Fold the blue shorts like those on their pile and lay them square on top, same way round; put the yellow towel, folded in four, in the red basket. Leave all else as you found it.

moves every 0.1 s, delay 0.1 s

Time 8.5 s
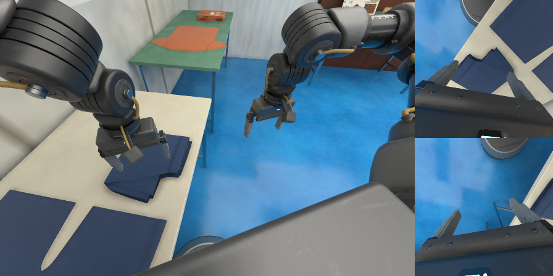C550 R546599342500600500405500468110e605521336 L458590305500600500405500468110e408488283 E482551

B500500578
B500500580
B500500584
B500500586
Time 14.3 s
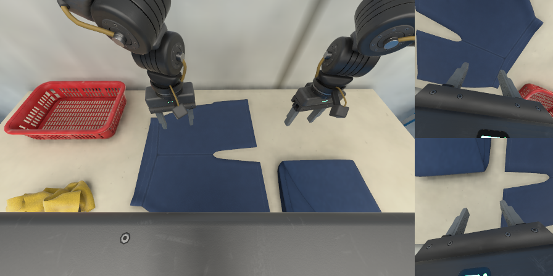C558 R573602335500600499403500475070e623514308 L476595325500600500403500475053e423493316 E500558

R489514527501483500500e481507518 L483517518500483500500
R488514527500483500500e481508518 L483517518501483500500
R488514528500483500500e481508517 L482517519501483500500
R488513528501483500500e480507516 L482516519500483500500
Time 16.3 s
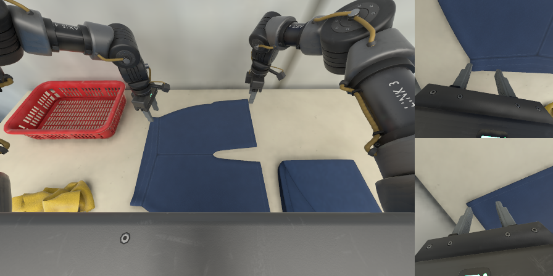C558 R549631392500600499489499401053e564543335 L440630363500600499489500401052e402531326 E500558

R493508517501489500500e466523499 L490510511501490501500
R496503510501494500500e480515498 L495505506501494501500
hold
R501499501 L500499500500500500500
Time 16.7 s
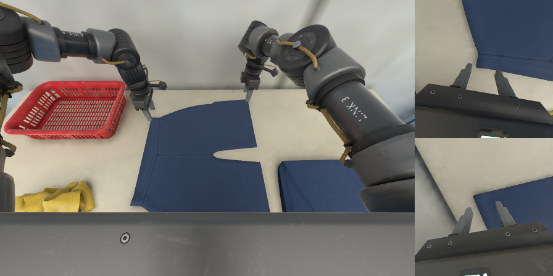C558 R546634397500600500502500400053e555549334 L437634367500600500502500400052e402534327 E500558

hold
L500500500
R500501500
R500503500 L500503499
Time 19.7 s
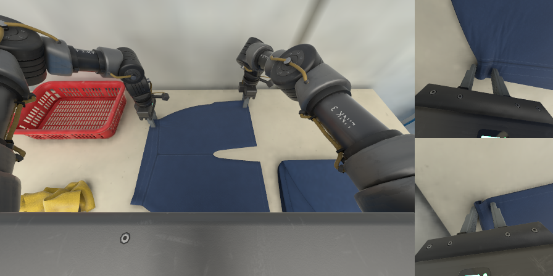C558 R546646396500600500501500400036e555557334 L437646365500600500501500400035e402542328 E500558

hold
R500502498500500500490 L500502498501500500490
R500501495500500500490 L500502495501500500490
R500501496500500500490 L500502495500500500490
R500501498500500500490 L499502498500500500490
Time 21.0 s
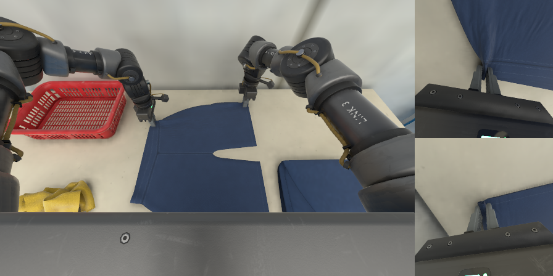C558 R546646394500600500501500400012e559555335 L437645362501600500501500400011e400541327 E500558

R500501499500499500494 L499502499500500501495
hold
hold
hold
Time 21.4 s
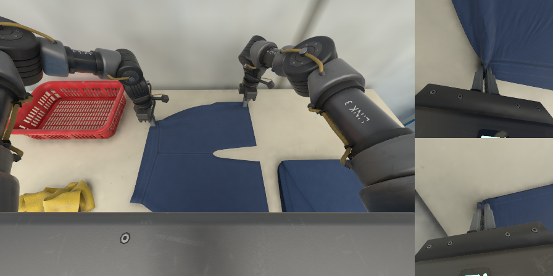C558 R546646393499600500502500400004e560554335 L437645362500600500501500400006e400541327 E500558

L499502500500499500490
hold
L499502500500500500500
hold
hold
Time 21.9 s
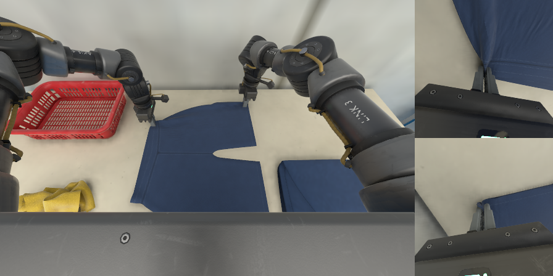C558 R546646393499600500502500400004e560554335 L437645362500600500501500400005e400541327 E500558

R500494498 L499499500
R500486495 L499494499
R501476492 L500489498
R501472488 L500486496
R501469486 L500485496
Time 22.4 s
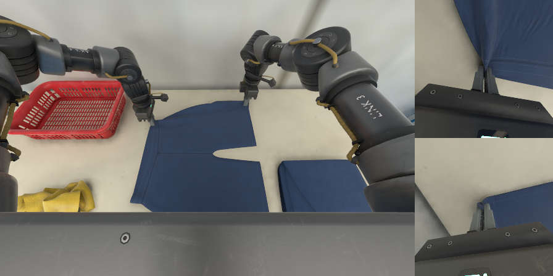C558 R546639391500600500502500400004e567546335 L437643361500600500501500400005e399539326 E500558

R500469484 L500484496
R500470484501500500500 L500486496501500500500
R500471483502501500500 L499487495503500500500
R500472481503501500500 L499488494504500500500
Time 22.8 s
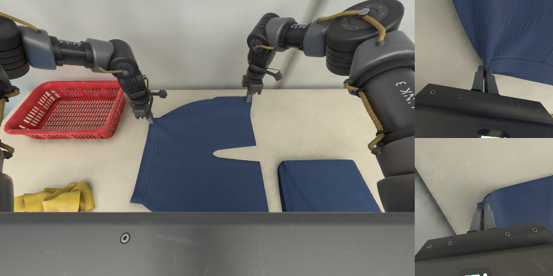C558 R546627384500600502502502400004e578535333 L437637360500600501501501400005e397535325 E500558

R500472480504500500500 L500488494504500500500
R500473479505500500500 L500488494504500500500
R501474478504500500500 L500488494505500500500
R501475476504500500500 L500489493505500500500
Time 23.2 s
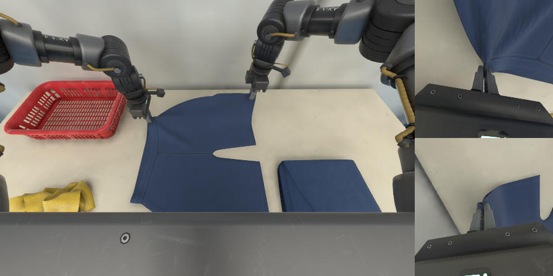C558 R546616376500600508501508400004e589526330 L437632358500600507501507400005e393531322 E500558

R500475476504500500500 L500490492505500500500
R500476475504500500500e515473487 L501491492504500500500
R500479476504500500500e511472487 L501492492504500500500
R500483478503500500500e509479489 L500493493503500500500
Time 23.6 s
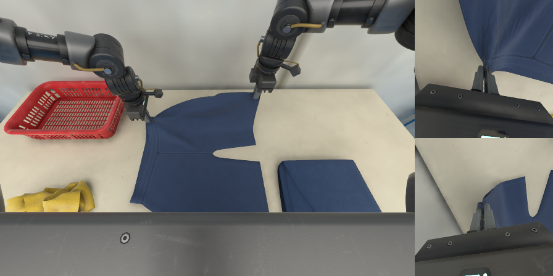C558 R546606367500599515501515401004e596517324 L437628355500599514501514401005e390529320 E500558

R500487482502500500500 L500495494503500500500
R500492490 L500498497
hold
hold
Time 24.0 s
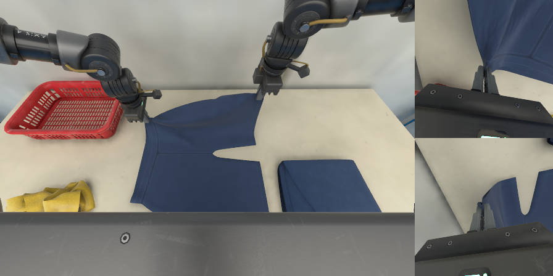C558 R546601361500598518501518402004e598513323 L437626353500598517501517402005e389528319 E500558

hold
R500500500
hold
hold
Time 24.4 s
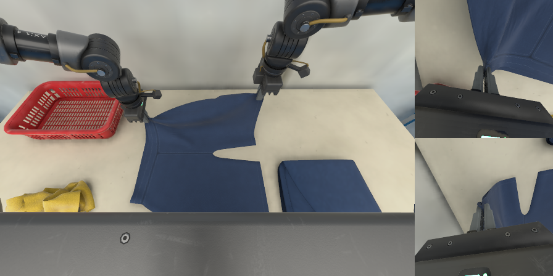C558 R546601361500599517501517401004e598514322 L437626353500599517501517401005e389528319 E500558

hold
hold
hold
hold
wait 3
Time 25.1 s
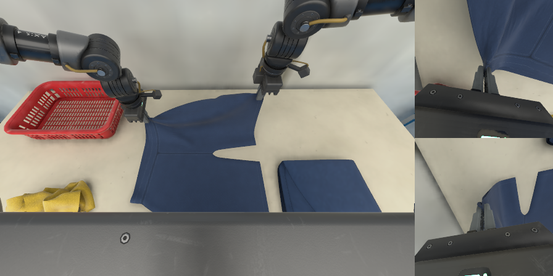C558 R546601361500599517501517401004e598514322 L437626353500599517501517401005e389528319 E500558

hold
B499500500
B493500500
B481500500
B467500500
B455500500
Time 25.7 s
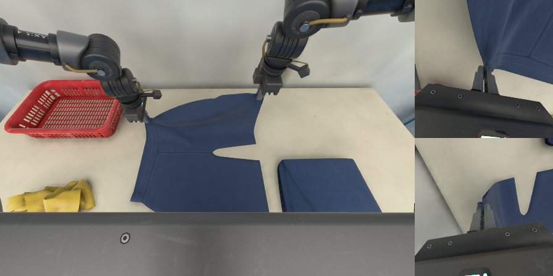C558 R546602360500599516501517401004e598513318 L437627352500599516501516401005e389528315 E500558

B445500500
B438500500
B435500500
B434500500
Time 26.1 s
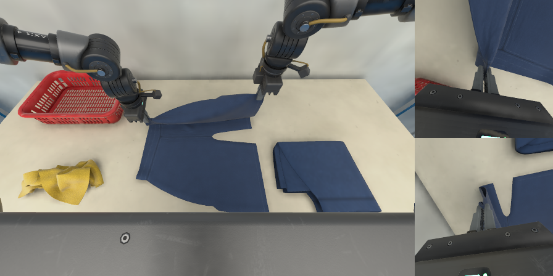C558 R546601361500599517501517401004e598514319 L437626353500599517501517402005e389528316 E500558

B438500500
B444500500
B454500500
B465500500
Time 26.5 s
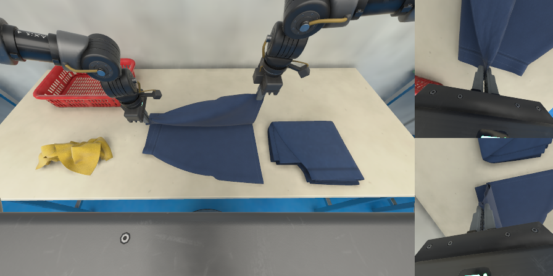C557 R546601361500598518501518402004e598514321 L437626353500598518501518402005e389528318 E500558

B479500500
B491500500
hold
hold
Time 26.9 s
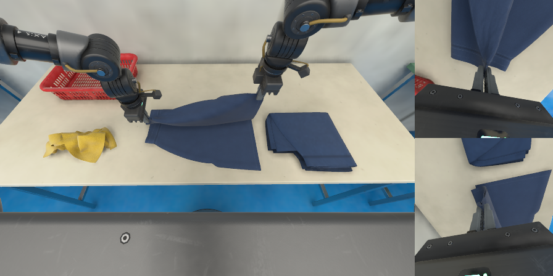C558 R546601361500598518501518402004e598514323 L437626353500598518501518402005e389528320 E500558

hold
hold
hold
hold
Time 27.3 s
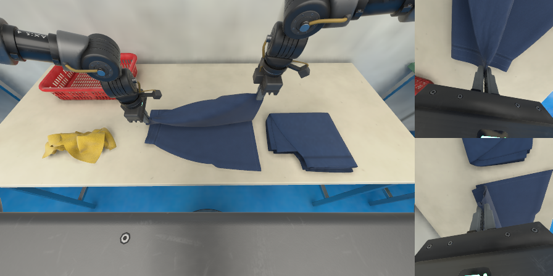C558 R546601361500599517501517402004e598514323 L437626353500599517501517402005e389528319 E500558

hold
hold
hold
hold
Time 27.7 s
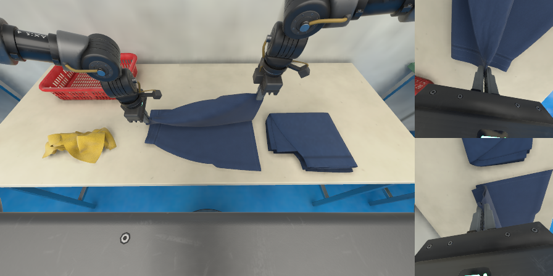C558 R546601361500599517501517401004e598514322 L437626353500599517501517401005e389528319 E500558

hold
hold
hold
hold
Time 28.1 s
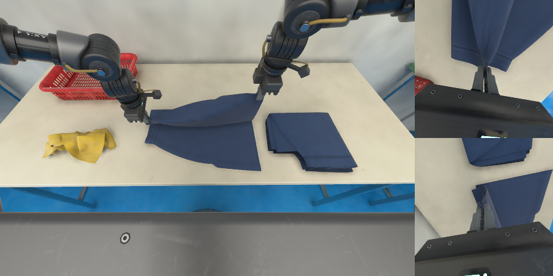C558 R546601361500599517501517401004e598514322 L437626353500599517501517401005e389528319 E500558

R500503493501500500500 L500500499502500500500
R500506486502500500500 L500500499504500500500
R501510479503500500500 L500501498506500500500
R501512475504500500500 L500502497508500500500
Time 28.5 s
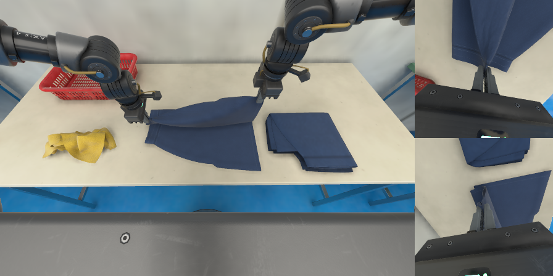C558 R547604356500598520501520402004e600515322 L437627352500598522501522402005e388528319 E500558

R501514473504500500500 L499503497509500500500
R500515472504500500500 L499504497509500500500
R500517473503500500500 L499504497509500501500
R500518474503500500500 L500505497510500501500
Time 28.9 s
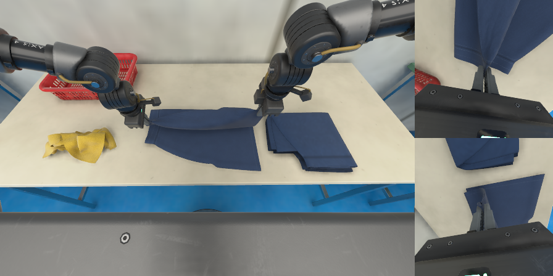C558 R547610345500597525501525403004e602518323 L437628351500594534501534406005e386530318 E500558

R501519475504500500500e494508505 L500505497510500500500
R501519476504500500500e490507506 L500505497509500500500
R500520476504500500500e488512509 L499505497509500500500
R500520478503500500500e485515510 L499506497510500500500
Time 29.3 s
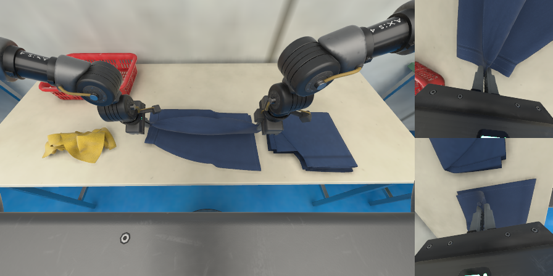C558 R547618335500595531501531405004e599522325 L437630350499589546501546411005e386534319 E500558

R500522478503499500500e480512510 L500508497511500500500
R500523479503500500500e472508511 L501508497511500500500e502520502
R500524480504500500500e467512513 L500509496510500500500e500527502
R500524481504500500500e466518513 L499509497510500500500
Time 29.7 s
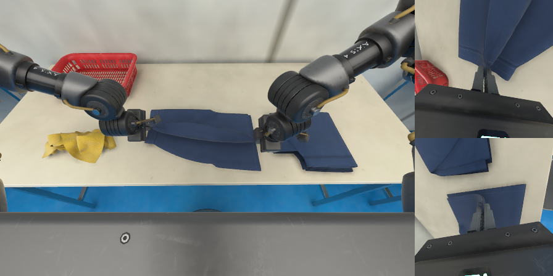C558 R547627326499593536501536407004e588527330 L437634349499581558501558419005e386542320 E500558

R499525481503500500500e452511511 L499511497510500500500
R500525482503500500500e434496508 L500511497510500500500
R501520487503500499500e435494504 L499509497508500500500
R501515490502500499500e451503502 L498508497506500500500e501519499
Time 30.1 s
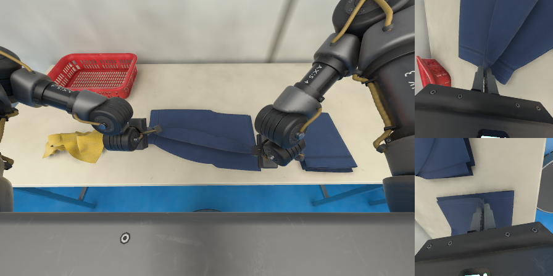C558 R547637320499592540501540408004e565529333 L437638347499573568501568427005e388551321 E500558

R500509494e476506501 L499504499504500500500e500513498
Le500506499
hold
hold
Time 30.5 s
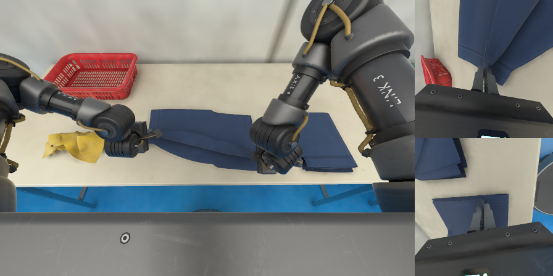C558 R547639318499591541501541409004e559530333 L437639347500571571501571429005e387553321 E500558

hold
hold
hold
L499500500
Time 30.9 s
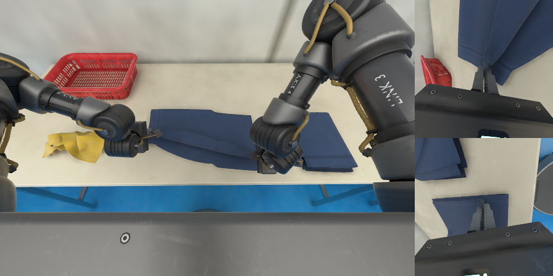C558 R547639318499591540501540409004e559530333 L437639347500571571501571429005e388553321 E500558

hold
hold
hold
hold
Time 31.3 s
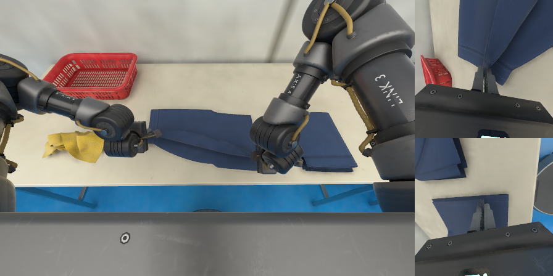C558 R547639318499591540501540409004e559530333 L437639347500571571501571429005e387554320 E500558

hold
L500500500
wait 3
R501499499497500500540 L500498498498500500540
R501497497494500500540e533497500 L500495496495500500540
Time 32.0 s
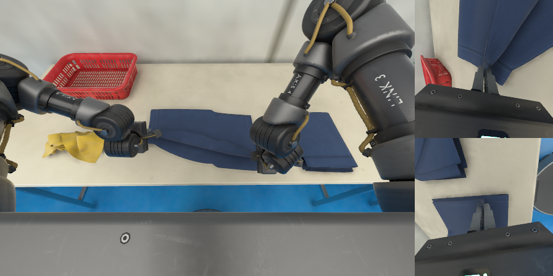C558 R547639318499592540501540408004e561529333 L437639347500571571501571429005e387553320 E500558

R501495496492500500540e540496499 L500493495494500500540
R501495495492500500540e536497498 L501492493494500500529
R500495494492500500537e528497496 L500492491495500500500
R499494492492500500500e523498496 L500492490495500500500
